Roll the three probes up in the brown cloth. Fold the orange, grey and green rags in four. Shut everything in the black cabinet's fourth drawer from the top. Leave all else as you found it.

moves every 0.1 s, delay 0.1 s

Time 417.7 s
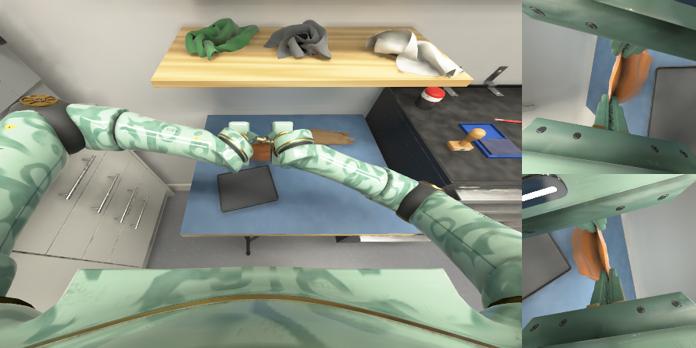C558 R510603348485563576500423564004e585585284 L488602349506563577500577437004e415549304 E500558

R499500534511499501500 L500501533511500499500e505502501
R500501534508500500500 L500501534508501499500e507498503
R500502534506500500500 L500502534506501500500
R500503535506500500500 L500502535506500500500
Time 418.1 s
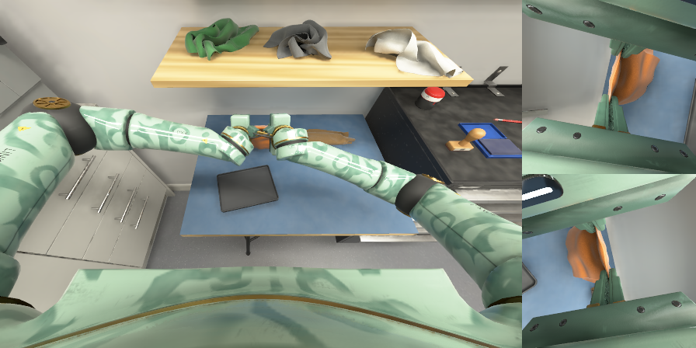C558 R510603363485552584500415552004e584582287 L488603363507552585500585448004e417550304 E500558

R499502536506500501500 L501503535505500500500
R499502535505499501500 L500503535505500500500
R500503535504499500500e489488512 L500504535504501499500e515500503
R500504533503500500500e487488512 L500504533503501499500e516498503
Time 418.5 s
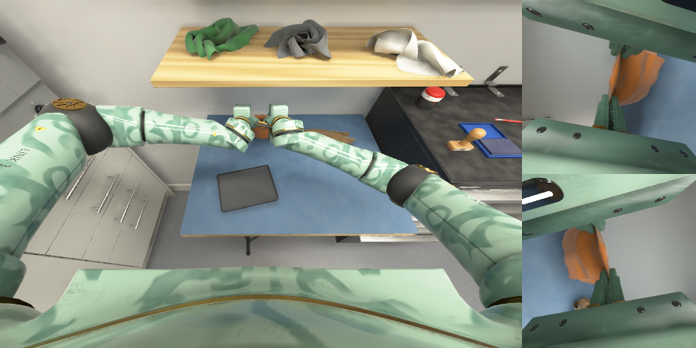C558 R510605378484545588500411546004e580579291 L488605378506546589500589454004e422551305 E500558

R500504527 L500503527
R499503519501500500500 L501502519501500500500
R500500509 L501501509
R500499502
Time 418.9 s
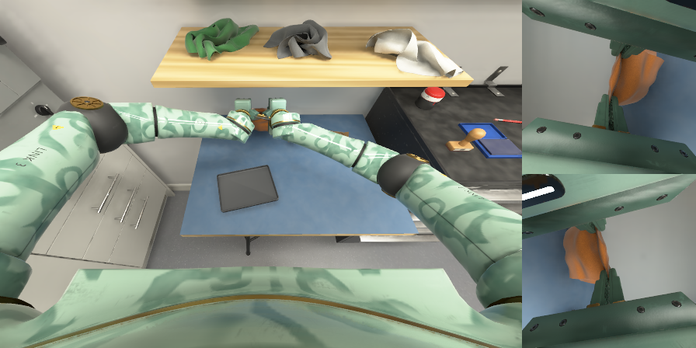C558 R510607389485543589500410544004e575575295 L488607389507544590500590456004e428551306 E500558

L500499499
hold
hold
hold
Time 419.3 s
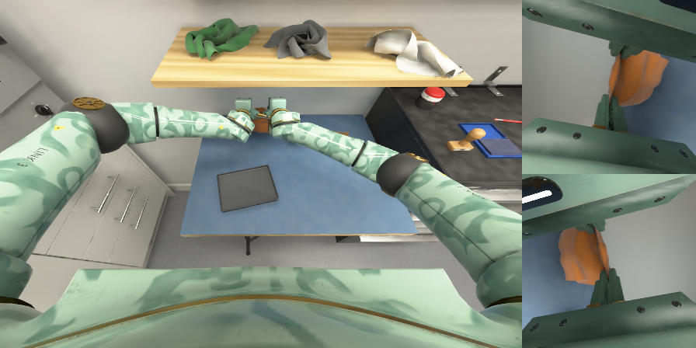C558 R510607389485543589500410544004e574575295 L488607389507544590500590456004e428551306 E500558

L500499500
L499499500
hold
hold
